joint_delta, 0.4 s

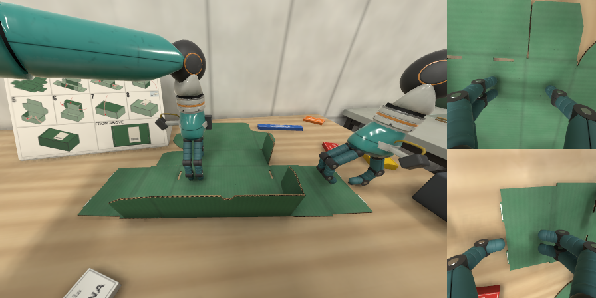R joints 69 70 -81 95 96 -57 -55, 452 -275 12, 0 24 -97, -2 97 24, 48, tips 0 -33 130, 12 32 131, -12 32 130. L joints 76 30 -69 72 74 -83 -123, 515 69 19, -1 0 -100, 100 1 -1, 80, tips 0 49 146, 12 -48 146, -12 -48 147. Torso joints 477. Base. Head 0 33. Camera 195 0 270, 84 0 -54, 0 -100 0

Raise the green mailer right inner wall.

R497495500493497503498499t500500500i500500501m500500501 L490497491496488515500485t500497501i500506502m500501501 T499
